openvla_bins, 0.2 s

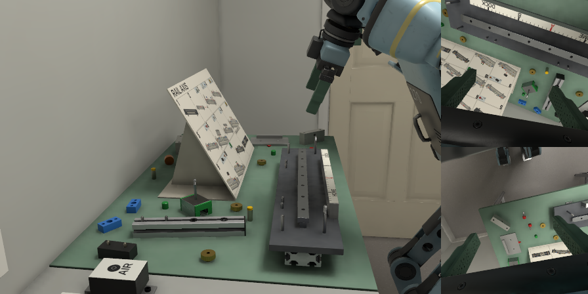R 395 -314 1258, 3 96 28, -17 28 -94, 110. L 191 -108 888, -27 80 53, -17 51 -85, 110. Base. Camera 1268, -3 -96 -28

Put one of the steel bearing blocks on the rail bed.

128 128 128 128 128 128 255 122 122 136 120 135 135 255 128 128 128
